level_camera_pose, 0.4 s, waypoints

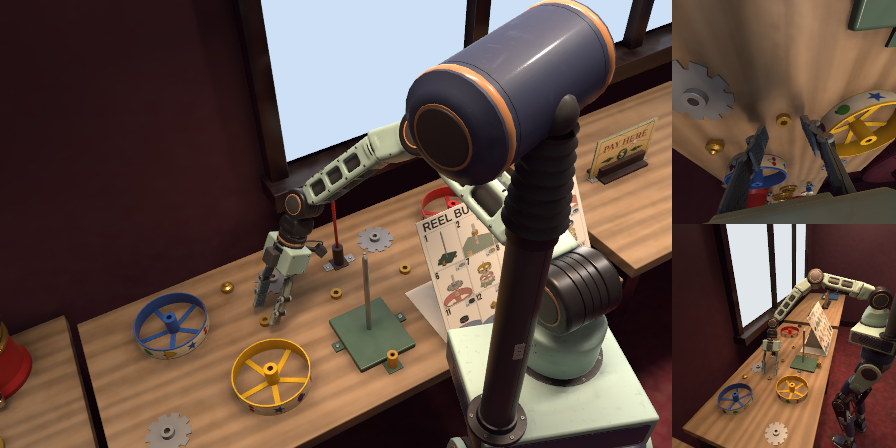R -242 1123 934, -39 88 -28, 60 0 -80, 58. Base. Camera 1166, -5 68 73, 100 7 0
R439781484461588472560500420058 B500500500

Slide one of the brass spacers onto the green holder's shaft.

R438785482462588471560500420050
